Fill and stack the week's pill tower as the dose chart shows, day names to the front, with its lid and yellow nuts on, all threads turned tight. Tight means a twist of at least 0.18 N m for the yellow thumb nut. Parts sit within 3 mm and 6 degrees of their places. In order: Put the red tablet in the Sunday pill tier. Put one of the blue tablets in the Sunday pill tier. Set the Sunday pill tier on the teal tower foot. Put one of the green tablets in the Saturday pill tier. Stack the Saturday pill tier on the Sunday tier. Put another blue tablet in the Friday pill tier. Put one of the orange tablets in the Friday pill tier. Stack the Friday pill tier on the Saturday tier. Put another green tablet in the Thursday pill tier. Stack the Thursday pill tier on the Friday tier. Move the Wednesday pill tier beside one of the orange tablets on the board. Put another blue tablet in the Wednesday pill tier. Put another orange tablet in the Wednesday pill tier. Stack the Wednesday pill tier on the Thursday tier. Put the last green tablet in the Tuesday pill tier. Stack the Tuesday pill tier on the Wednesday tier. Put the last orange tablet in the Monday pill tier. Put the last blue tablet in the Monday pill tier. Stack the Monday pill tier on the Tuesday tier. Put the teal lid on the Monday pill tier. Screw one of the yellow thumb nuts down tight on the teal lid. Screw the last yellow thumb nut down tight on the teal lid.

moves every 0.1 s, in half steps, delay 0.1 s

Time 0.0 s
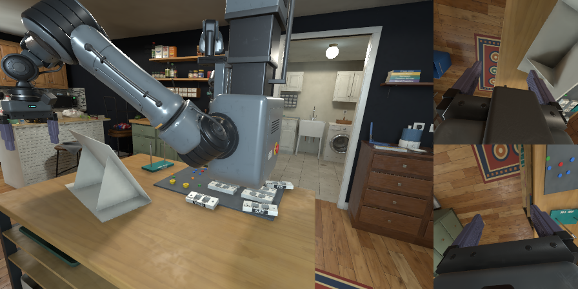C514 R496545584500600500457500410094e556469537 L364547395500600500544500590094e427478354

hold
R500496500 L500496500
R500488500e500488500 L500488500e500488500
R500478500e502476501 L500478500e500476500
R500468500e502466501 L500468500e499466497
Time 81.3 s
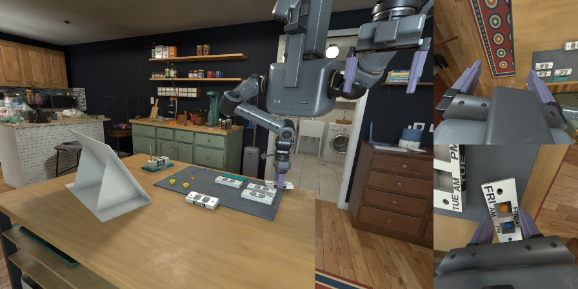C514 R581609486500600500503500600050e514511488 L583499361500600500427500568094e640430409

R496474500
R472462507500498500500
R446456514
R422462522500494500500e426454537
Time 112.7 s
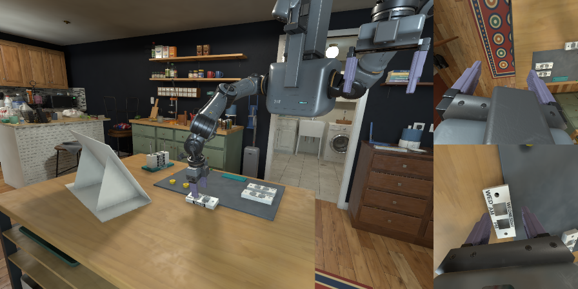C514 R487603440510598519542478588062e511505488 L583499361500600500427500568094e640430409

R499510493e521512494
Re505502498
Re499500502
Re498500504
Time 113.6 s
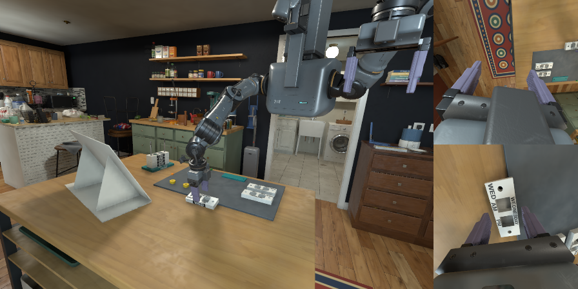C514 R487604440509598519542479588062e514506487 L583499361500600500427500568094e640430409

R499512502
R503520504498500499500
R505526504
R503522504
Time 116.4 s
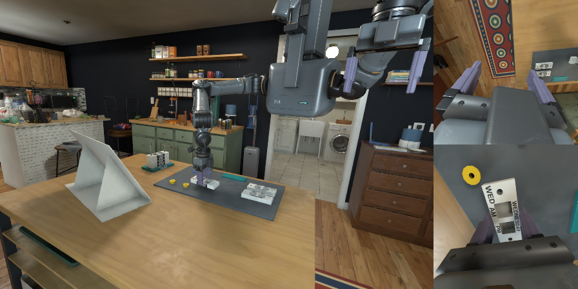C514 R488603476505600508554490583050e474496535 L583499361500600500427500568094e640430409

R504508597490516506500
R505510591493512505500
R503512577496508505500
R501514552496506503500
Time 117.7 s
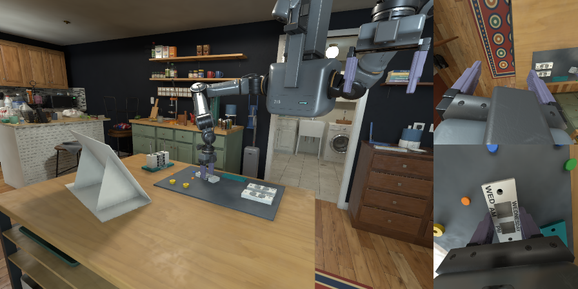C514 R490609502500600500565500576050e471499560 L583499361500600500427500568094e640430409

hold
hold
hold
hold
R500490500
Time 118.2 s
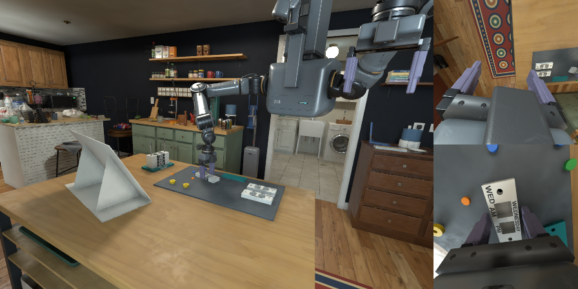C514 R490609502500600500565500576062e471499560 L583499361500600500427500568094e640430409

R496478503
R479474516
R458476535
R442482550
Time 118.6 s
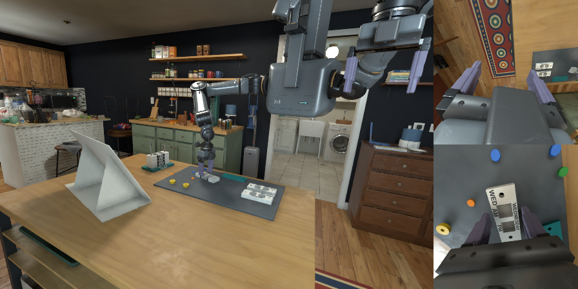C514 R485604506500600500565500576062e471495566 L583499361500600500427500568094e640430409

R434492557
R437500556
R445506549e508490539
R465512530
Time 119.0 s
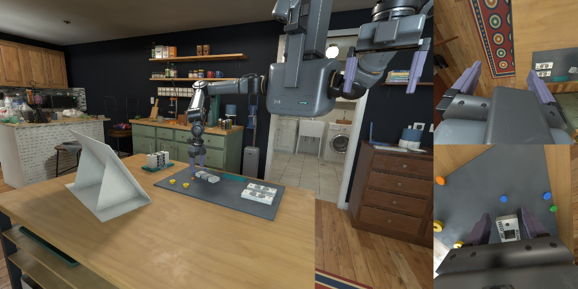C514 R472604518500600500565500576062e473493579 L583499361500600500427500568094e640430409

R483514512
R496510505
R499504502
hold
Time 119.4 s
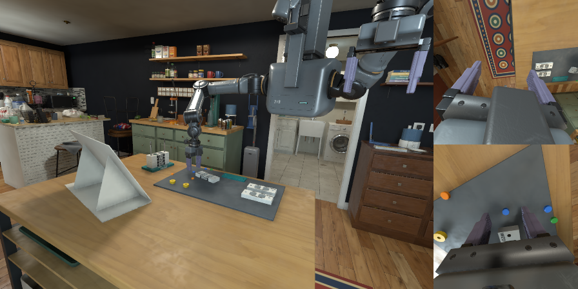C514 R469606520500600500565500576062e473493580 L583499361500600500427500568094e640430409

hold
R500510500500500500471
R500518500
R503522499
R500520500
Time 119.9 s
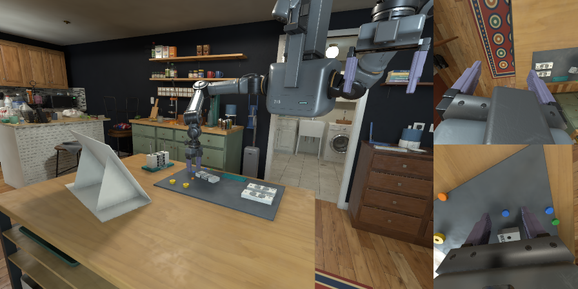C514 R470608520500600500565500576062e473495578 L583499361500600500427500568094e640430409

R500512500
hold
hold
hold
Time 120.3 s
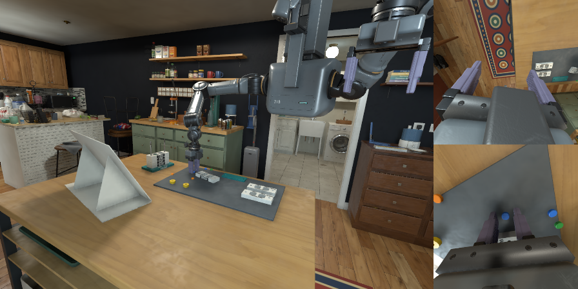C514 R470611520500600500565500576033e473495578 L583499361500600500427500568094e640430409

hold
hold
R500500500500500500480
hold
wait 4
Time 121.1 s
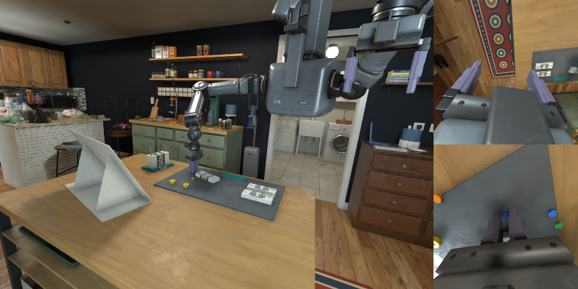C514 R470611520500600500565500576014e473495578 L583499361500600500427500568094e640430409

hold
hold
R500488500
R504476497
R518468482
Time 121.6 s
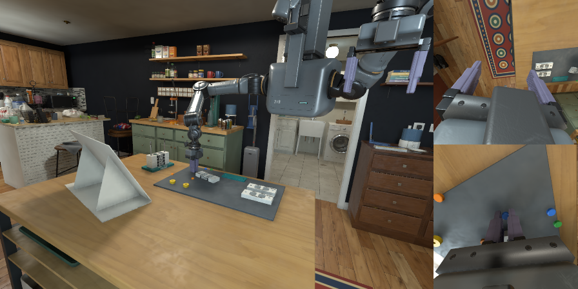C514 R470608519500600500565500576014e473494579 L583499361500600500427500568094e640430409

R538470467
R558480450
R569492440e490506437
R574500436e492510425
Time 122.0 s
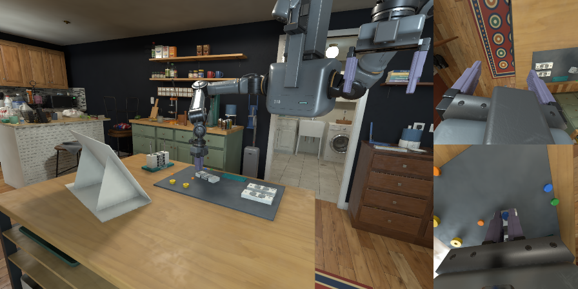C514 R482603509500600500565500576014e471494570 L583499361500600500427500568094e640430409

R567502439e496512427
R555506456e499512442
R537510469
R519514485
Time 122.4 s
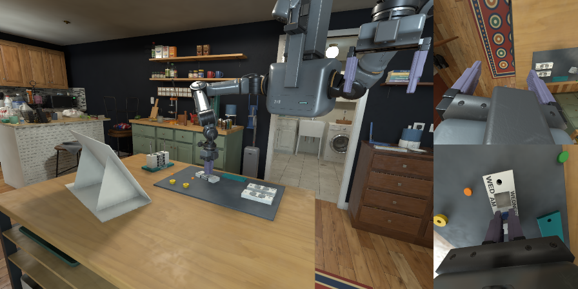C514 R493605499500600500565500576014e471497557 L583499361500600500427500568094e640430409

R504516495
hold
R500502500
hold
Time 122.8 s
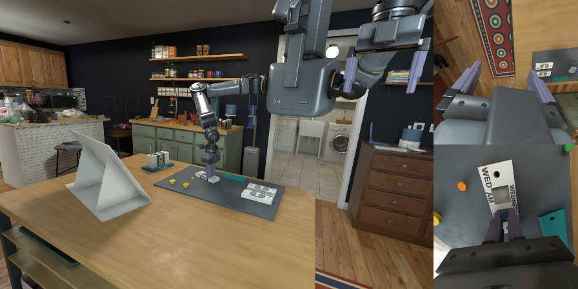C514 R494607498500600500565500576014e471498556 L583499361500600500427500568094e640430409

hold
R500500500500500500520
hold
hold
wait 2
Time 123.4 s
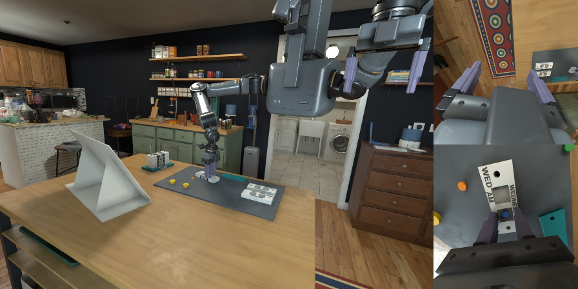C514 R494607498500600500565500576034e471498556 L583499361500600500427500568094e640430409

hold
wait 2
R496490500
R485482499
R453482495
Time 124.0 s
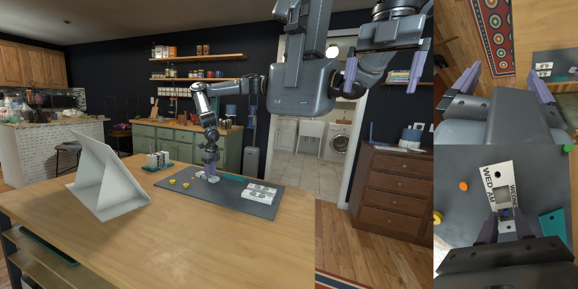C514 R493605498500600500565500576034e471497557 L583499361500600500427500568094e640430409

R424488492
R410496492
R416502495
R443510494
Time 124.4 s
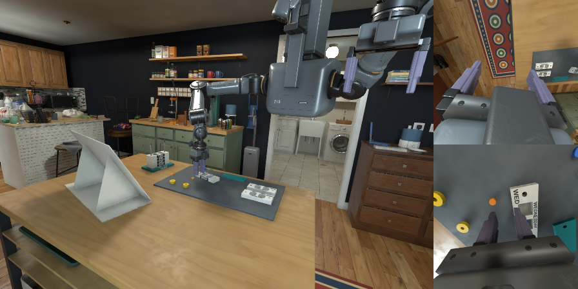C514 R475604497500600500565500576034e470495559 L583499361500600500427500568094e640430409

R470516497
hold
R497504501
hold
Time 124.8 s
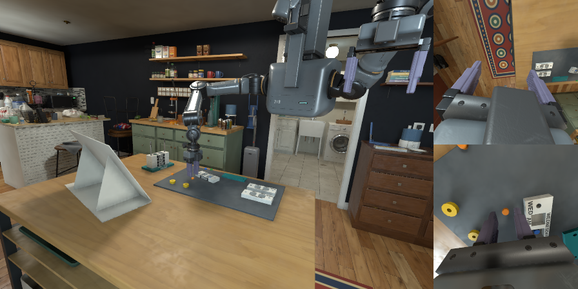C514 R471606496500600500565500576034e470496558 L583499361500600500427500568094e640430409

hold
R500510500
R500518500e501504489
R502522501
R498518499
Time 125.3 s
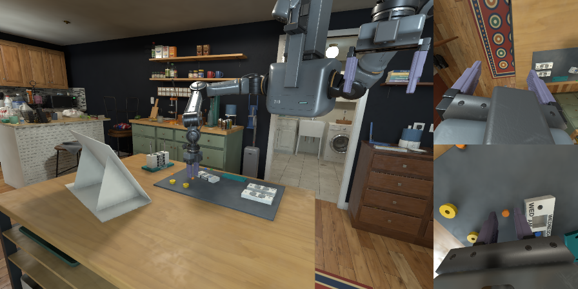C514 R471608496500600500565500576034e471497557 L583499361500600500427500568094e640430409

R500512500
hold
hold
R500500500500498500479
hold
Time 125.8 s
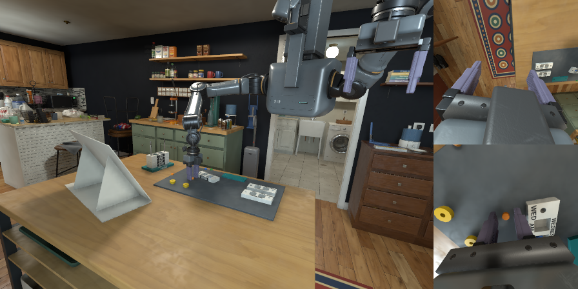C514 R471611496500600500565500576034e471498556 L583499361500600500427500568094e640430409

R500500500500500500500
hold
hold
hold
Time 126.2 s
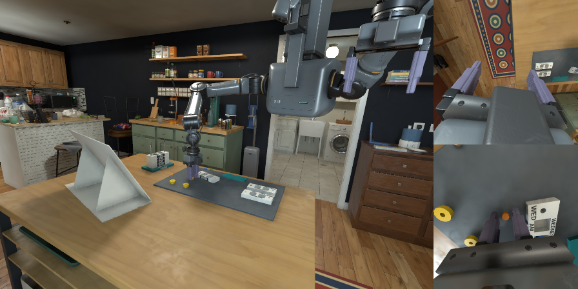C514 R471611496500600500564500577015e471498556 L583499361500600500427500568094e640430409

hold
hold
R500490500
R502478501
R516468508
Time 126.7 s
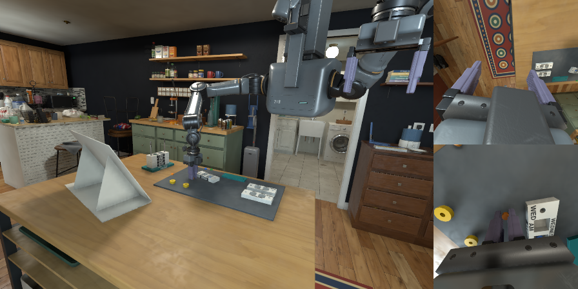C514 R471609496500600500564500577014e471497557 L583499361500600500427500568094e640430409

R533466518
R550478529
R561494534
R554506531
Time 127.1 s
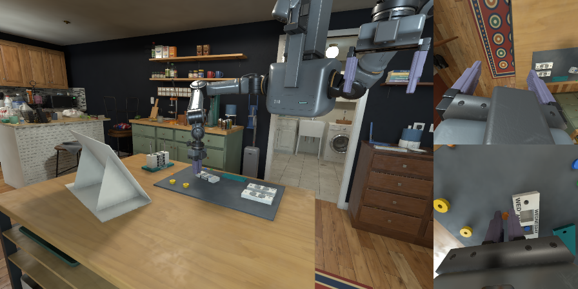C514 R480603501500600500564500577014e471495563 L583499361500600500427500568094e640430409

R534512521e500500509
R517516511
R505514503
R500510500
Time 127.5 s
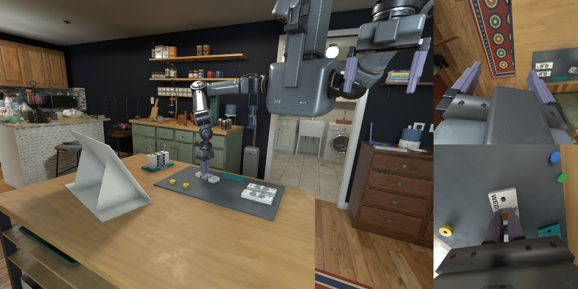C514 R486606505500600500564500577014e471496564 L583499361500600500427500568094e640430409

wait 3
R500500500500500500540
R500500500500500500540
R500500500500500500540
R500500500500500500540
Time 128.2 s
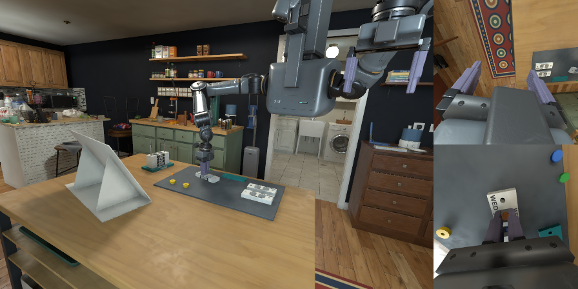C514 R486607505500600500564500577014e471496564 L583499361500600500427500568094e640430409

R500500500500500500540
R500500500500500500540
R500500500500500500529
hold
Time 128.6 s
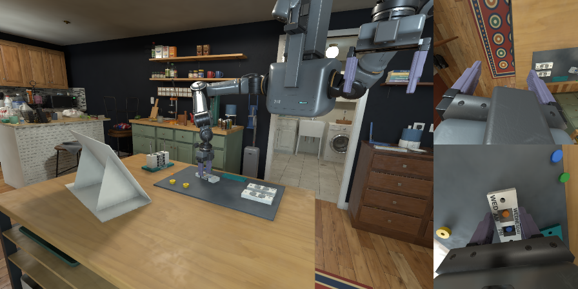C514 R486607505500600500564500577054e471496564 L583499361500600500427500568094e640430409

hold
hold
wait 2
R504500497
R508502493
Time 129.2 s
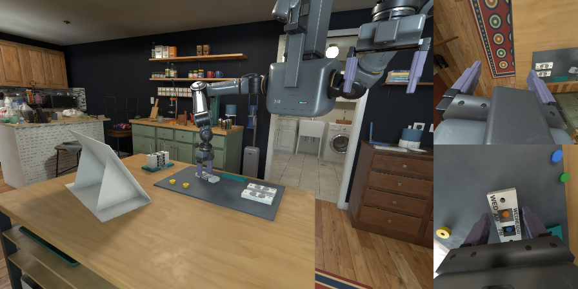C514 R486607505500600500564500577065e471496564 L583499361500600500427500568094e640430409

R514506489
R518510486
R513510491
R504510495
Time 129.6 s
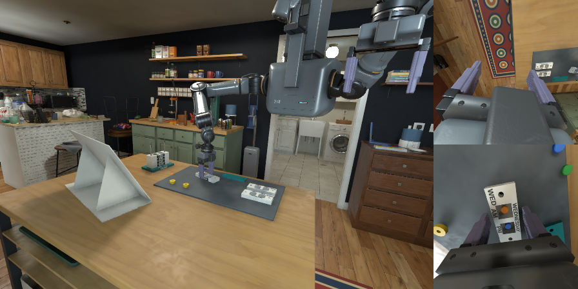C514 R489608502500600500564500577065e471498560 L583499361500600500427500568094e640430409

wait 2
R500500500
hold
R500500500500500500476
hold
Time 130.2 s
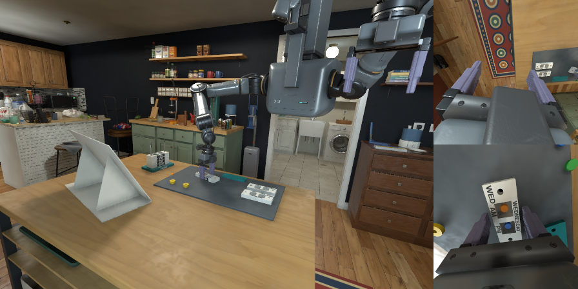C514 R489609502500600500564500577065e471499560 L583499361500600500427500568094e640430409

hold
hold
hold
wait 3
R500488500
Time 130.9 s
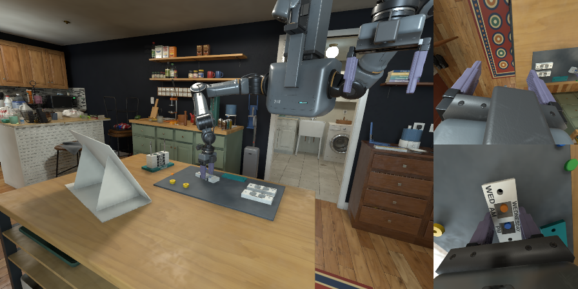C514 R489609502500600500564500577050e471499560 L583499361500600500427500568094e640430409

R496472503
R477454511500496500500
R455444520500490500500
R438444528500478500500
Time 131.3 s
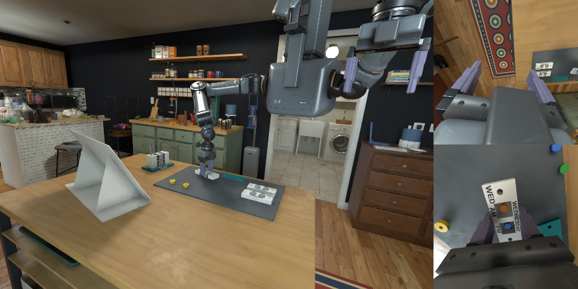C514 R486602503500600500562500578050e471494566 L583499361500600500427500568094e640430409

R428450534500464500500
R422454538500452500500
R421456535500444500500e506466543
R421456535500440500500
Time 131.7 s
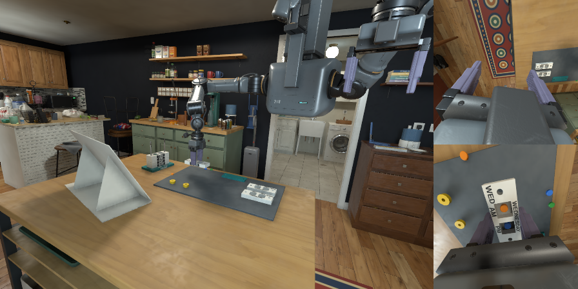C514 R470591511500600500536500593050e472487577 L583499361500600500427500568094e640430409

R421456535502438501500
R422456538502438501500
R423456536500440500500
R423454536500440500500
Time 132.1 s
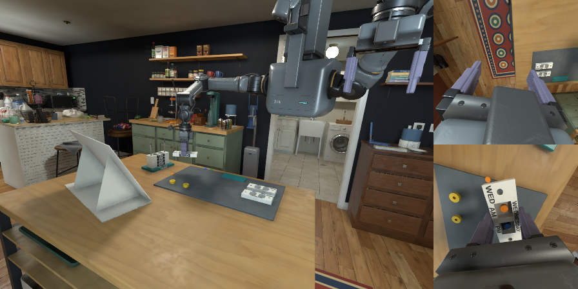C514 R453581519500600500490500600050e474483584 L583499361500600500427500568094e640430409

R421454535500440500500
R421456535499438502500
R422458538501438503500
R420460537502440501500e497478488
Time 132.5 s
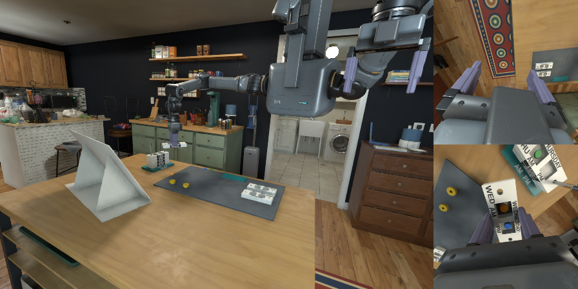C514 R435571527500600499447501585050e474480585 L583499361500600500427500568094e640430409

R418466536500444500500
R420476537500454500500
R427490536502466501500
R448504524502482501500
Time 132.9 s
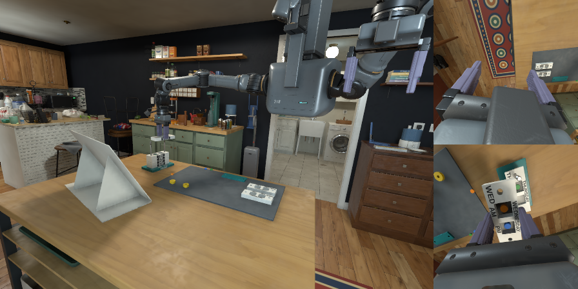C514 R418565536501600499419501559050e473477579 L583499361500600500427500568094e640430409

R472514511502492501500
R491512505
R497504501499500502500
hold
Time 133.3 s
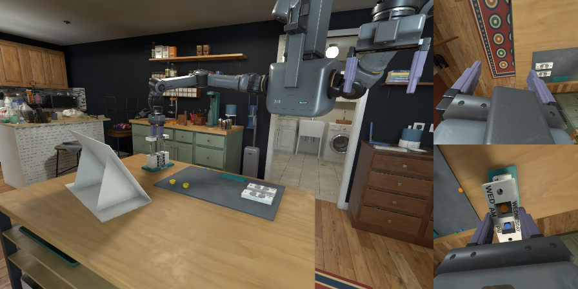C514 R412567538500600500416500554050e472478576 L583499361500600500427500568094e640430409

hold
hold
R502504501
R502510501
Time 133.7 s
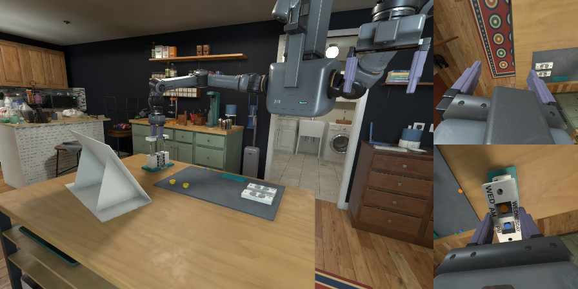C514 R412567538500600500416500554050e472478577 L583499361500600500427500568094e640430409

R500512500
R498510499
R498510499
R500512500
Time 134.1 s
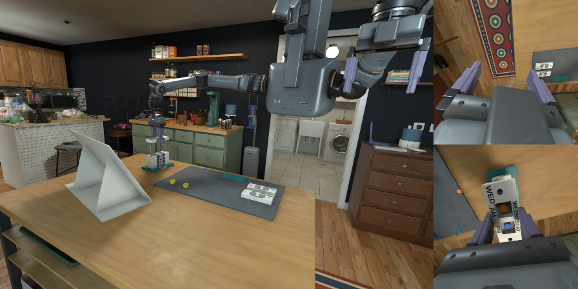C514 R412570538500600500416500554050e472479576 L583499361500600500427500568094e640430409

R500512500
R500510500
R500508500
R500510500
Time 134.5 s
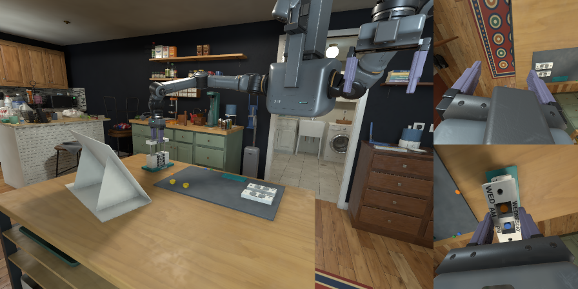C514 R412572538500600500416500554050e472480576 L583499361500600500427500568094e640430409

R500512500
R500508500
hold
R500500500
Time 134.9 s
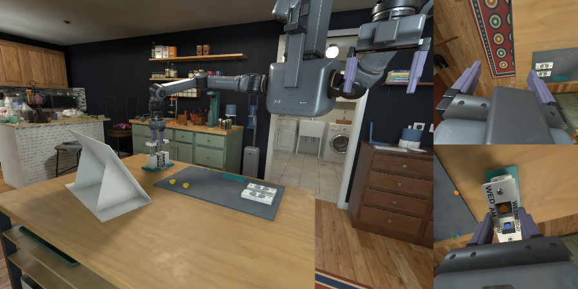C514 R412574538500600500416500554050e471480575 L583499361500600500427500568094e640430409

R500500500
hold
R500504500
R500512500
R500526500
R500544500
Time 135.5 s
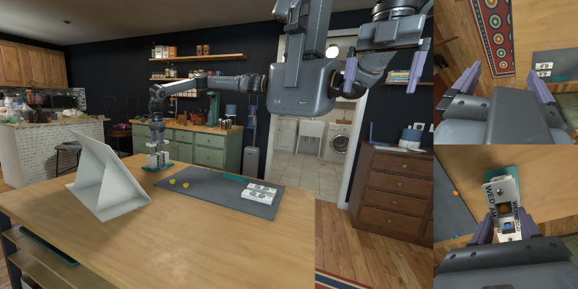C514 R412576539500600500416500554050e471482575 L583499361500600500427500568094e640430409

R500554500
R500548500
R500534500
R500522500
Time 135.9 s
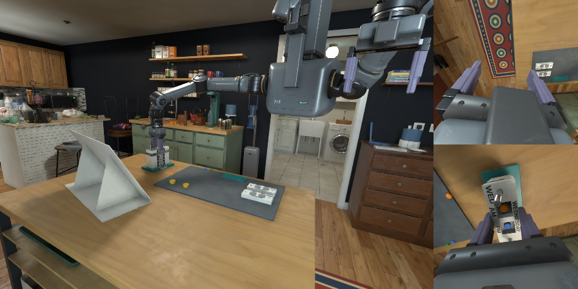C514 R412587539500600500416500554050e471486572 L583499361500600500427500568094e640430409

R498512499
hold
hold
hold
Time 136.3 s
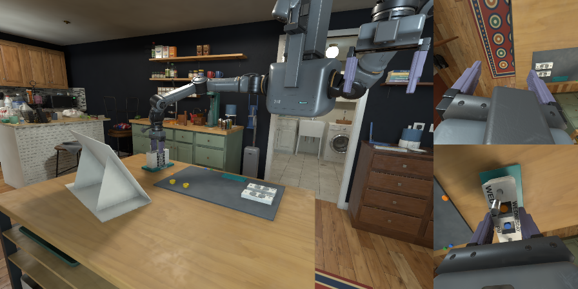C514 R412589538500600500416500554050e471487572 L583499361500600500427500568094e640430409

R500502500500500500512
hold
hold
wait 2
R500498500
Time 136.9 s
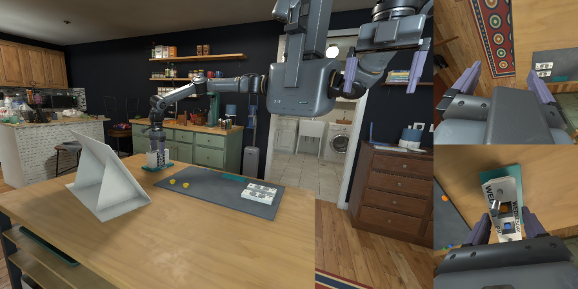C514 R412589538500600500416500554062e471487571 L583499361500600500427500568094e640430409

hold
hold
hold
R500488500
R500472500
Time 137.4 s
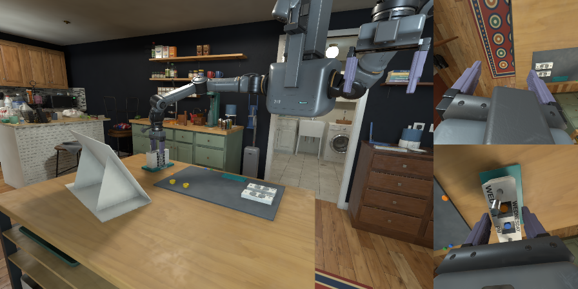C514 R412589538500600500416500554062e471487572 L583499361500600500427500568094e640430409

R500446500
R507430499e505462522
R531440500500496500500
R559462498501490498500
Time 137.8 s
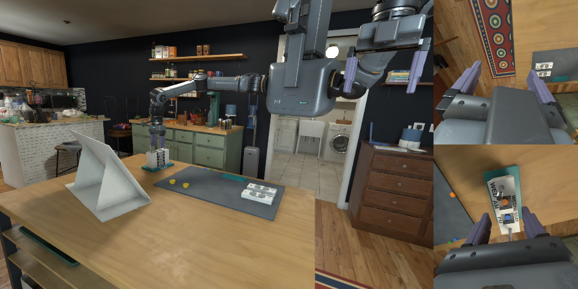C514 R414577538499600500416500554062e472480578 L583499361500600500427500568094e640430409

R577494497501478498500
R583518494500464500500
R585532495501452498500
R583534494501444498500
